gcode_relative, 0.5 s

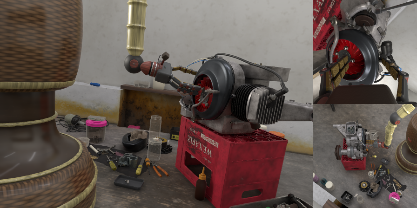R 622 -273 469, 73 -66 -18, 63 55 55, 111. Camera -237 -807 538, 74 65 -18, 67 -74 10

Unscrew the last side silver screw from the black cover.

G91 G1 X2.9 Y9.1 Z-3.1 A0.0 B0.0 C0.0 S109.7
